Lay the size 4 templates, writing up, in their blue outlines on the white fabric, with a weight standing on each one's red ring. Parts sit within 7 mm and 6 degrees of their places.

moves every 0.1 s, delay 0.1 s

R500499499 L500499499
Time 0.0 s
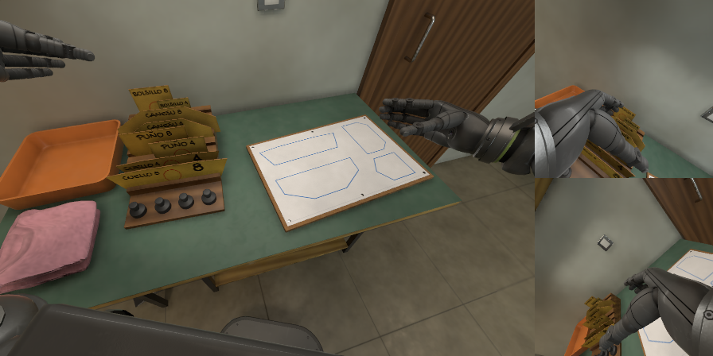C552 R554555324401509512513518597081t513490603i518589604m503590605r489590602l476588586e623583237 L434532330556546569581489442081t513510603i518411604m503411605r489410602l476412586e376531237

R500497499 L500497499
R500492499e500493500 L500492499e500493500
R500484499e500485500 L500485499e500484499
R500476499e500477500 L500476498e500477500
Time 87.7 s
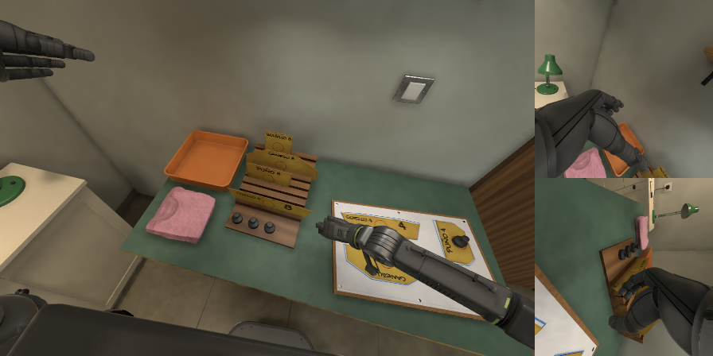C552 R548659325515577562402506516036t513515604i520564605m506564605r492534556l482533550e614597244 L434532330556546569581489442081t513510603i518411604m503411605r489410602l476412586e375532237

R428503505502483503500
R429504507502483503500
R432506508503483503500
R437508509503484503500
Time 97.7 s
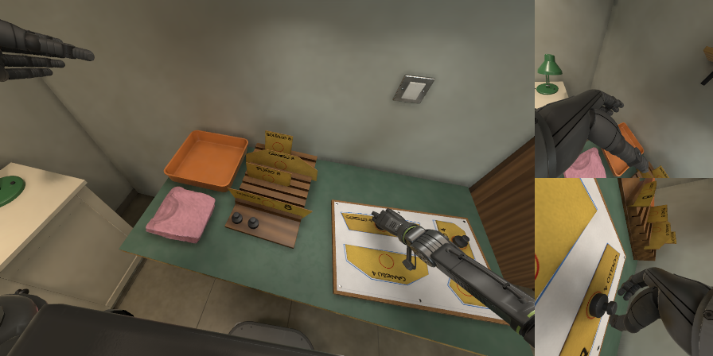C552 R601668335541573554420500560033t513516604i520562605m506562605r492534556l482533550e616596236 L434531330556546569581489442081t513510603i518411604m503411605r489410602l476412586e375532237

R434483495498485499500
R427487495498484499500
R424491495498483500500
R423493495498483500500
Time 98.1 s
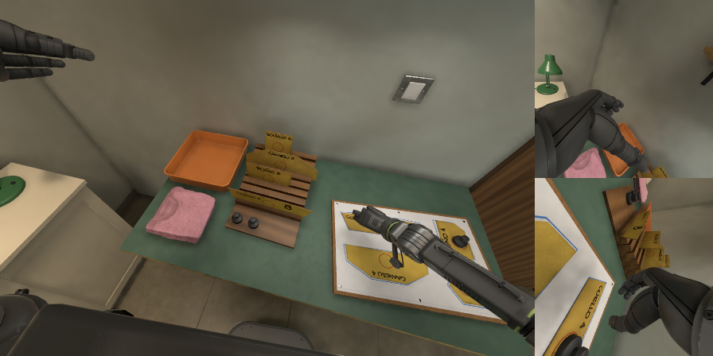C552 R580661334533574558412503547036t513515604i520564605m506564605r492534556l482533550e616596238 L434532330556546569581489442081t513510603i518411604m503411605r489410602l476412586e375532237

R423495495499483500500e481516522
R423496495499483500500e478518524
R423497496499482501500e475518526
R424497496500482501500e473516529
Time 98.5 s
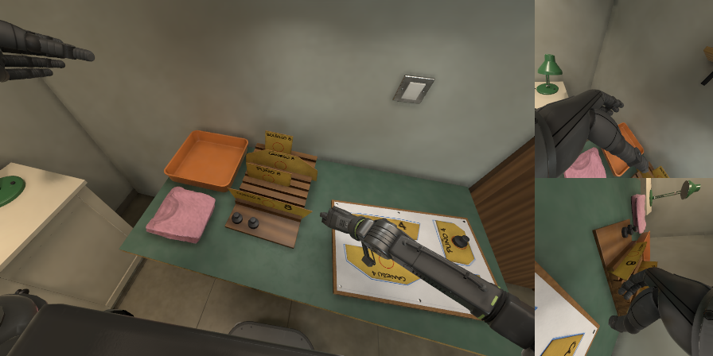C552 R553660332522575562404504529036t513515604i520564605m506564605r492534556l482533550e610601245 L434532330556546569581489442081t513510603i518411604m503411605r489410602l476412586e375532237

R424498497500482501500
R424499498501483501500
R424501499501483502500
R425503500501483502500
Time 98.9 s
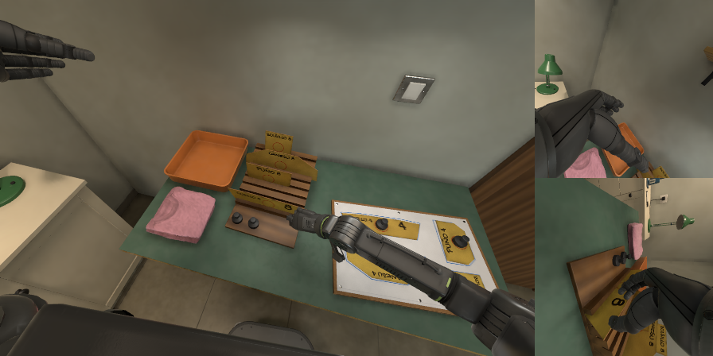C552 R526659332508575566400503508036t513515604i520564605m506564605r492534556l482533550e600607256 L434532330556546569581489442081t513510603i518411604m503411605r489410602l476412586e376532237

R428506502501484502500
R434508504501485502500
R447508505501487502500
R463507505501491502500
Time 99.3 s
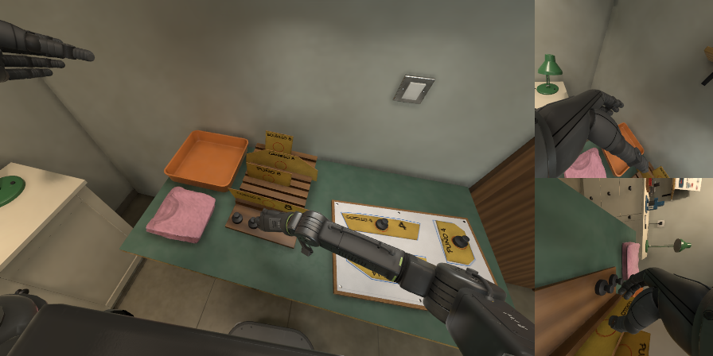C552 R500661333493574567401502489036t513515604i520564605m506564605r492534556l482533550e585609268 L434532330556546569581489442081t513510603i518411604m503411605r489410602l476412586e376532237

R481504503
R493501501500498501500
hold
hold
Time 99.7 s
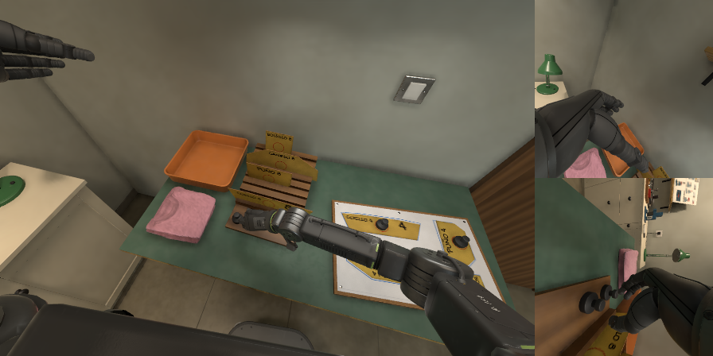C552 R490663335487574567402500481036t513515604i520564605m506564605r492534556l482533550e579608274 L434532330556546569581489442081t513510603i518411604m503411605r489410602l476412586e376532237

hold
R500508501
R500517504
R499524506
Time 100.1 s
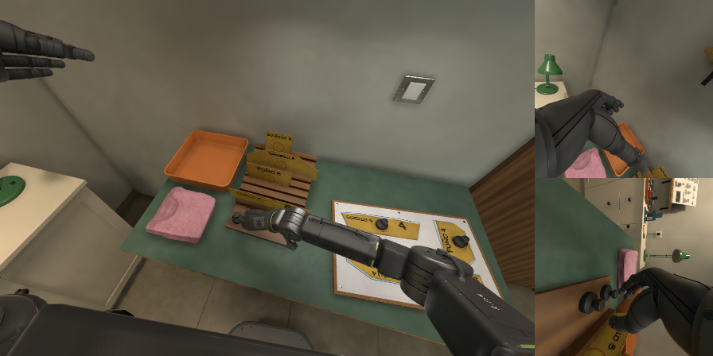C552 R490664335487574566402500480036t513515604i520564605m506564605r492534556l482533550e578608275 L434532330556546569581489442081t513510603i518411604m503411605r489410602l476412586e376532237

R499525507500499500500t500503500i500497500m499497500
R499521506t500505500i500495500m499494500
R500515504i500495500
R501508501t500504500i500495500m500495500
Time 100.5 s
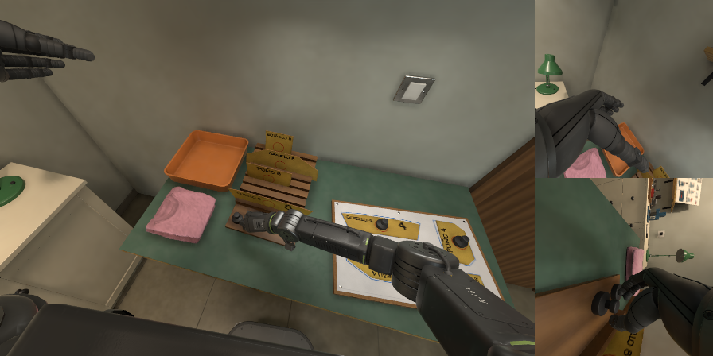C552 R489672338486574566402500479032t513517604i520561605m505561605r492534556l482533550e574607278 L434532330556546569581489442081t513510603i518411604m503411605r489410602l476412586e376532237

Rt500504500i500495500m500495500
R501500499i500495500m500495500
Rt500504500i500494500m500494500
Rt500504500i500494500m500494500
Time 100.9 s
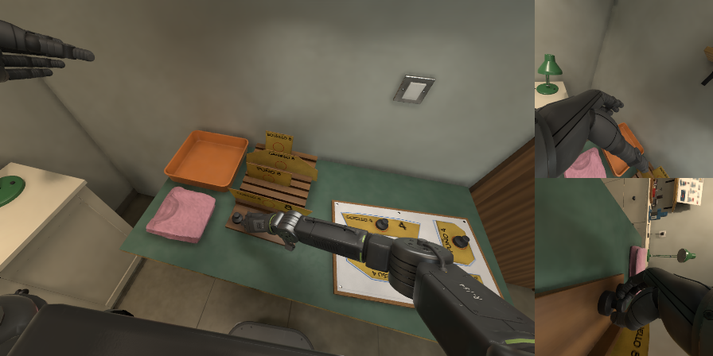C552 R489674338486574566402500479021t513522604i520555605m505555606r492534556l482533550e572606278 L434532330556546569581489442081t513510603i518411604m503411605r489410602l476412586e376532237

Rt500504500i500494500m500500499
Rt500499500i499494500
Rt500502500i499498500m500497499
Rt500509498i499496498m500493498r500500499
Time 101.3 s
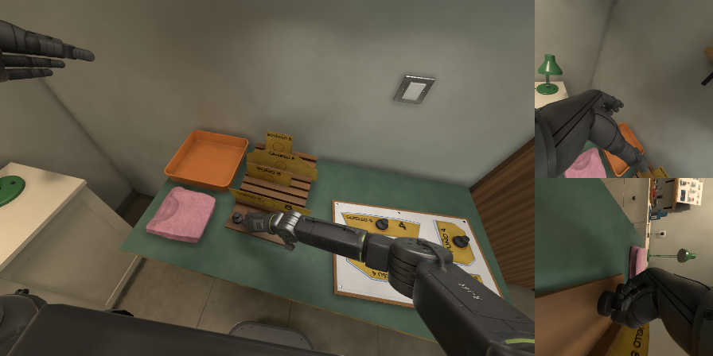C552 R489674338486574566402500479016t513523605i521550606m505554605r492534556l482533550e572606279 L434532330556546569581489442081t513510603i518411604m503411605r489410602l476412586e376532237

Rt501516495i499494497m500491497r500500497l500500498
hold
R501497498l501500498
R503493498500501500500t501514496r500500498l501501498
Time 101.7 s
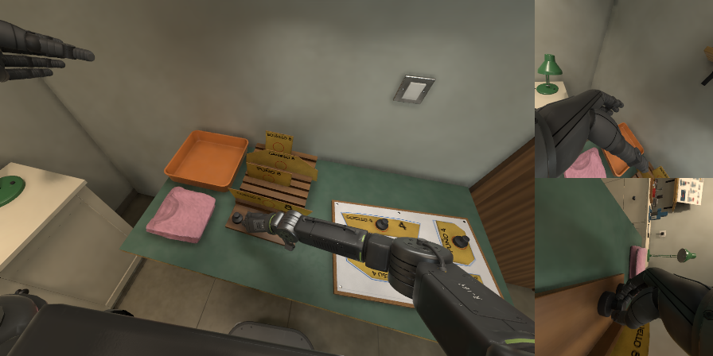C552 R489674338486574566402500479014t513524604i520549605m505552605r492534553l482533548e572606279 L434532330556546569581489442081t513510603i518411604m503411605r489410602l476412586e376532237

R510486495500503500500r500500498
R523480491499505499500r500500498l500500498
R539478486498509499500
R555479482498513498500t501515496i498493498m500491497r500500498l500500498
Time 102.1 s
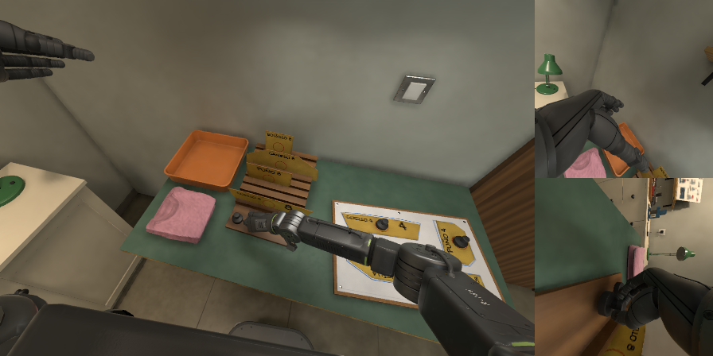C552 R492671337488574566402500482014t513524604i520549605m505552605r492534551l483533546e577608275 L434532330556546569580489442081t513510603i518411604m503411605r489410602l476412586e376532237

R565483479497515498500t501517495i498492497m499490496r500500498
R570487477497516497500t501519494i498491497m499489496r500500498
R572491476497517497500r500501498l500501499
R572494476498517497500
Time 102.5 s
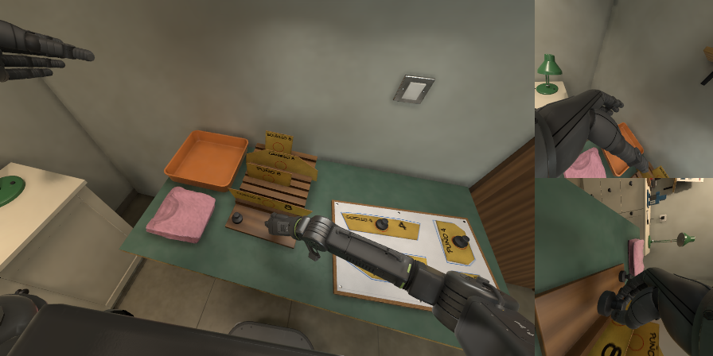C552 R513665330501577564400502498013t513524604i520549605m505551606r492534549l482533544e592609261 L434532330556546569580489442081t513510603i518411604m503411605r489410602l476412586e376532237

R572496476498517498500l500501499
R572496476499517498500
R573497476499517498500
R573497475499517498500r499501499
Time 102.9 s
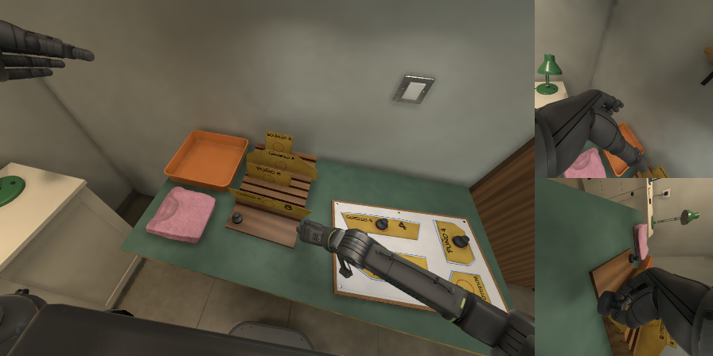C552 R538663322515578560402505518013t513524605i520549605m505551606r492535548l482534543e606606244 L434532330556546569580489442081t513510603i518411604m503411605r489410602l476412586e376532237

R573498476499517498500
R572499476500517498500
R572499476500518499500
R572500476501518499500
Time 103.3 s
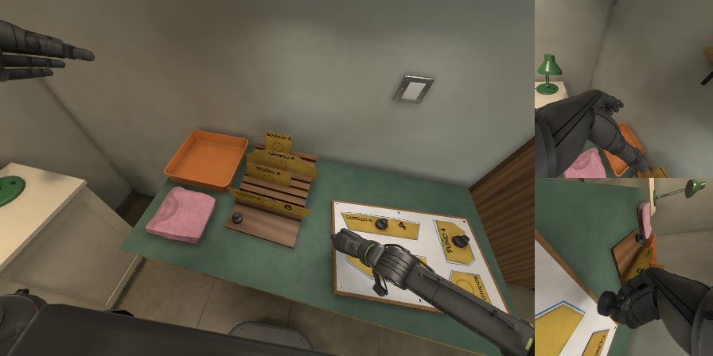C552 R563662314528579555408507537013t513524605i520549605m505551606r491535547l482535543e616597229 L434532330556546569580489442081t513510603i518411604m503411605r489410602l476412586e375532237

R572500476501517499500
R572501476501517499500
R572502476502517499500
R572502476502517499500
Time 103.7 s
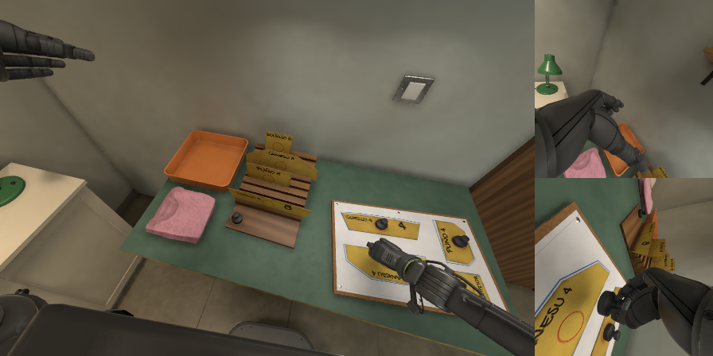C552 R589662306539578549417507556013t513524605i520548605m505551606r491535547l482535543e622586217 L434532330556546569580489442081t513510603i518411604m503411605r489410602l476412586e375532237

R572503476503517499500
R573504476503518499500
R573506475503518499500
R573508475503518499500
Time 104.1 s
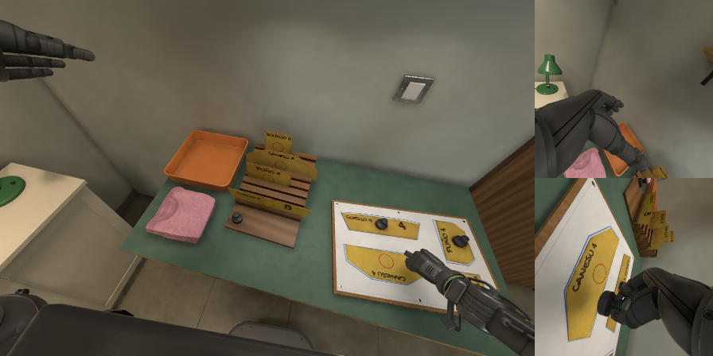C552 R614663298548577542430505571013t513524605i520548605m505551606r491535547l482535543e621581207 L434532330556546569580489442081t513510603i518411604m503411605r489410602l476412586e375532237

R571511475504517499500
R568514477504517499500
R558515480504515500500t500519494i499493498m500489495r500501500l500501500
R544513484503512500500
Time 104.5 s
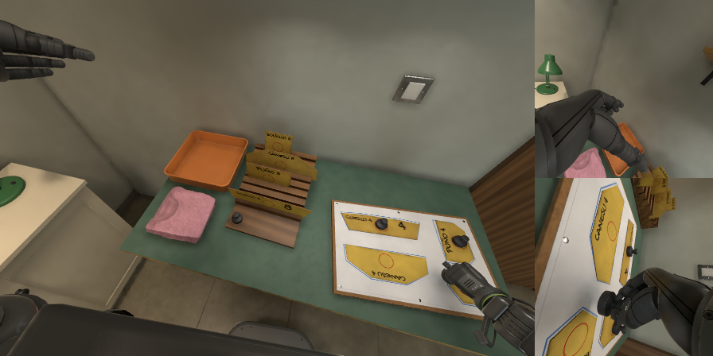C552 R639667289556575535445502584013t513524605i520548605m505551606r491535547l482535543e617584200 L434532330556546569580489442081t513510603i518411604m503411605r489410602l476412586e375532238

R527509489502508500500
R513505494
hold
hold
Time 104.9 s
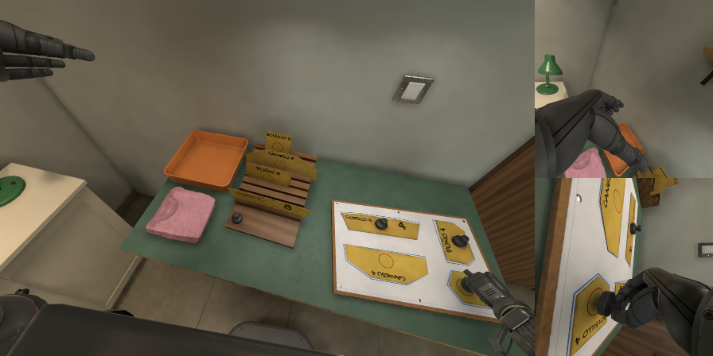C552 R651670285560574531454500589013t513524605i520548606m505551606r491536547l482536543e614589199 L434532330556546569581489442081t513510603i518411604m503411605r489410602l476412586e375532238

hold
R498504499
R498508500
R498510500
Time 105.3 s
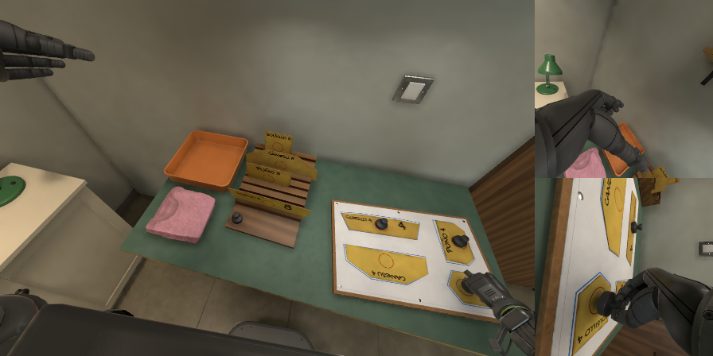C552 R651671285560574530455500589013t513524605i520548606m505551606r491536547l482536543e614589199 L434532330556546569581489442081t513510603i518411604m503411605r489410602l476412586e375532238

R498508500t500514496i499495498m500491496
Rt500505499i500498499m500497499
R499502499t500499500i500501500m500501500
Ri500502500
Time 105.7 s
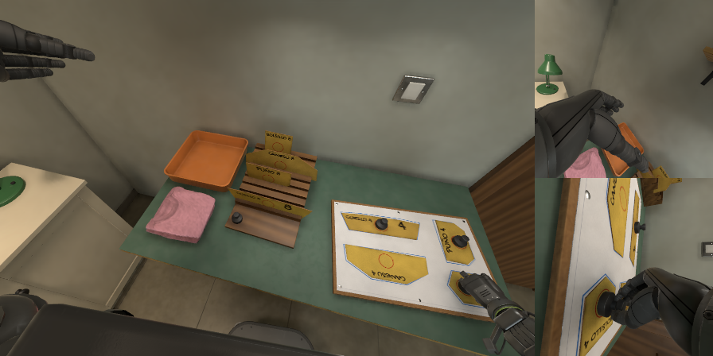C552 R651674285560574530455500589015t513523605i521548605m506552606r491536547l482536543e613592200 L434532330556546569581489442081t513510603i518411604m503411605r489410602l476412586e375532238

Rt500499500i500503500m500502500
Rt501498500i500503501m500502500
Rt501495499i500508500m500506499r500499501l500499501
Rt500492500i501515500m500509499r500500503l500500502
Rt499495500i500516499m500507499r500498505l500499503
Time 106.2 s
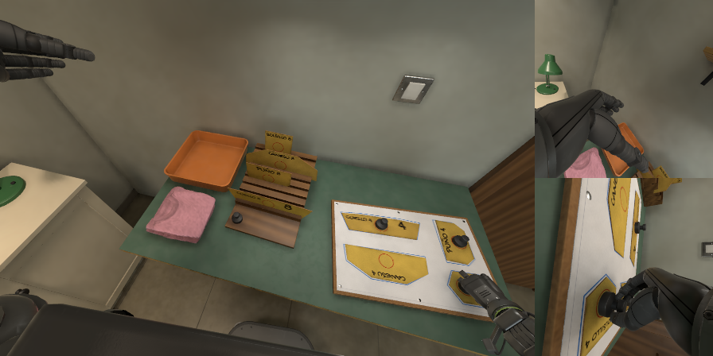C552 R651674285560574530455500589024t513519604i520553606m505557606r491536548l481535543e613592201 L434532330556546569581489442081t513510603i518411604m503411605r489410602l476412586e375532238

Rt499499500i500508500r500499503l501498505
Ri499500500r500498503
Rr500499503l500500502
Ri500497500m500499500l500500501
